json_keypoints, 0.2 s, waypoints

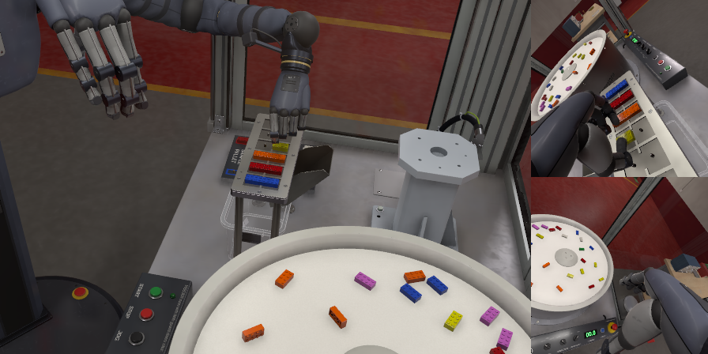R 611 -11 1380, 0 0 -100, 100 0 0, 96, tips 15 -12 123, 21 106 124, 4 106 125, -13 107 122, -28 104 102. L 429 457 996, 5 -6 -100, -60 79 -8, 11, tips 17 -29 106, 18 -65 108, 6 -43 74, -10 -40 66, -21 -39 59. Base. Camera 1146 -297 1721, -55 56 -62, 68 73 6
{"right": {"points": [610.7, -10.9, 1499.8, 552.6, -10.9, 1379.8, 668.6, -10.9, 1379.7], "thumb": [14.9, -12.0, 123.1], "index": [21.1, 105.6, 124.2], "middle": [4.0, 106.3, 125.3], "ring": [-12.5, 106.7, 121.6], "little": [-28.1, 104.3, 102.2]}, "left": {"points": [423.0, 464.3, 1115.2, 419.6, 469.0, 994.4, 438.1, 444.8, 996.8], "thumb": [17.2, -28.7, 106.3], "index": [17.8, -65.2, 107.9], "middle": [6.3, -43.3, 74.3], "ring": [-9.6, -40.1, 66.4], "little": [-21.4, -39.2, 59.4]}, "base": [0.0, 0.0, 0.000]}

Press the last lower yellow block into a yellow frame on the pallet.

{"right": {"points": [610.6, -10.9, 1499.9, 552.5, -10.9, 1379.9, 668.5, -10.9, 1379.9]}, "left": {"points": [423.9, 465.5, 1100.2, 419.6, 469.0, 979.4, 438.2, 444.7, 981.9], "thumb": [16.8, -28.1, 106.3], "index": [18.0, -65.5, 107.6], "middle": [6.3, -44.0, 74.4], "ring": [-9.6, -40.1, 66.6], "little": [-21.3, -39.3, 59.2]}, "base": [0.0, 0.1, 0.001]}
